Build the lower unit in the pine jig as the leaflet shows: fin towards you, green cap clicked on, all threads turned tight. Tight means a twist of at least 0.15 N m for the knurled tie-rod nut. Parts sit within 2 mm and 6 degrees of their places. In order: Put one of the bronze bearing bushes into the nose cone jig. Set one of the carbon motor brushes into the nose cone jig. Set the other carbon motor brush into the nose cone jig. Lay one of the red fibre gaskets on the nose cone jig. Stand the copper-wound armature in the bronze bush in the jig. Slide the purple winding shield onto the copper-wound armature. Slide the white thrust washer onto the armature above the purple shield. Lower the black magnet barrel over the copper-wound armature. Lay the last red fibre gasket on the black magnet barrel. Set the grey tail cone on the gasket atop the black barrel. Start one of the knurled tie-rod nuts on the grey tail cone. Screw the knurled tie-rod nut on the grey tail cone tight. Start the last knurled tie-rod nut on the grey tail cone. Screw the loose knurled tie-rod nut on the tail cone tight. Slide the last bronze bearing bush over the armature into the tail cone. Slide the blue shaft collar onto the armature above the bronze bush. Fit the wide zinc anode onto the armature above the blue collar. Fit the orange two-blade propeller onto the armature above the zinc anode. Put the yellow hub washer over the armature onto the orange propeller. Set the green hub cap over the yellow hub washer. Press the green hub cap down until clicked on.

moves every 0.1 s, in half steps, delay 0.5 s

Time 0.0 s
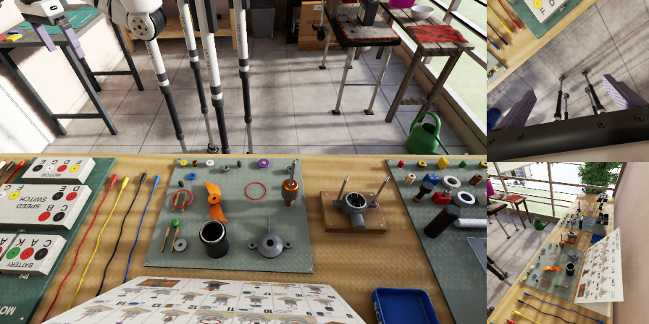C548 R368573426500600501410499544110e326537501

hold
B500501501
B500504503
B500509505
B500514508
B500518511
B500522514
B501526516
B501530519
B500533521
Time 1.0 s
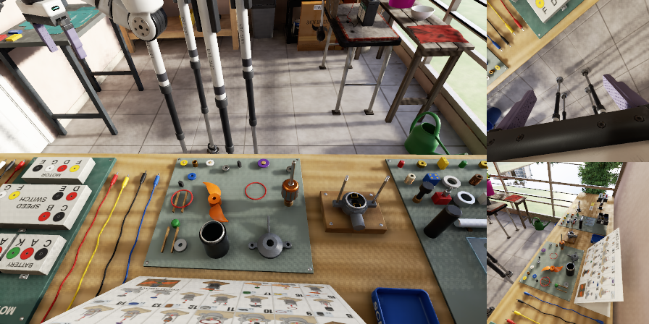C548 R372573424500600501410499543110e329537498

B500536522
B500538523
B500541525
B500542527
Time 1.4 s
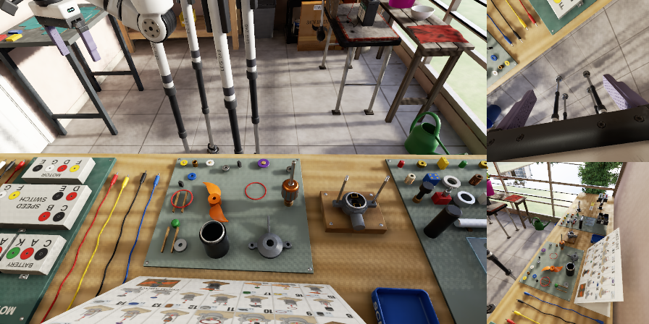C548 R386573417500600501408499539110e341537488

B500543527
B500544527
B500545528
B500544528
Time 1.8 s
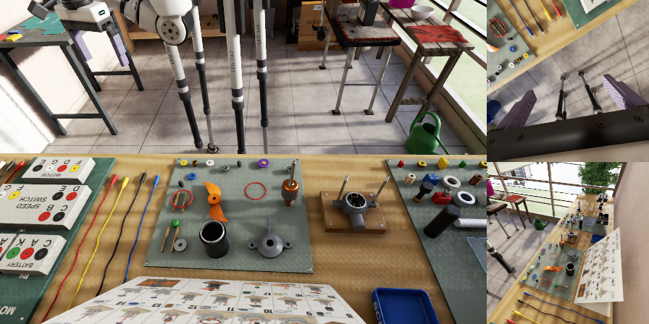C548 R409573407500600501406499533110e360537475

B500543527
B500542526
B500541525
B500539524
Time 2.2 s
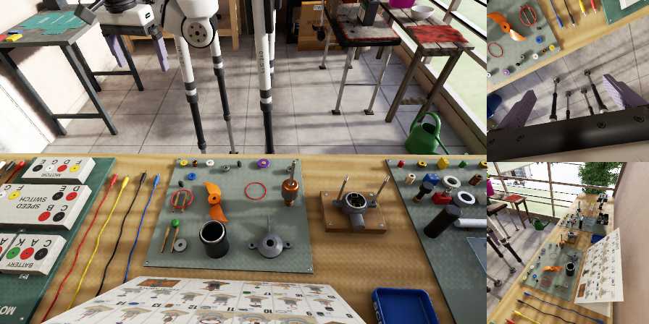C548 R437573398500600501403499525110e384537461

B500536523
B500533521
B500530518
B500526516
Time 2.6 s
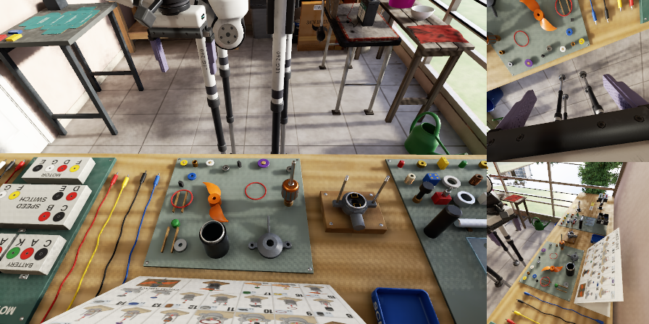C548 R466573391499600501401499517110e407537450

B500522514
B500518512
B500514509
B500510506
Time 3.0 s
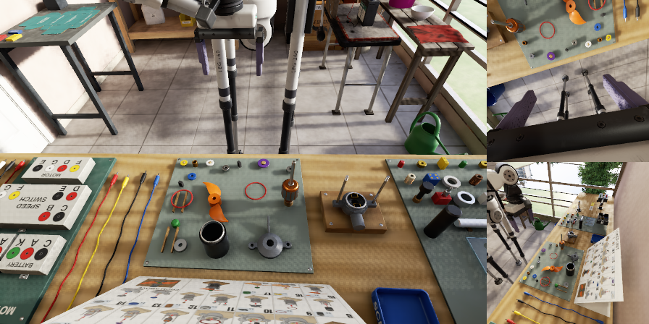C548 R490573387499600501401499511110e426537442

B500505503
hold
hold
E498500
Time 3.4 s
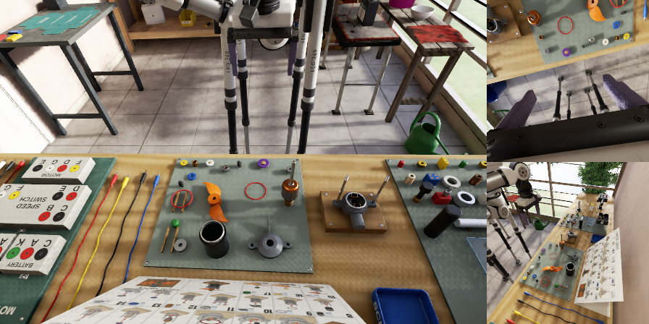C548 R505573385499600501400499507110e437537438

E484501
E457503
E424506
E392508
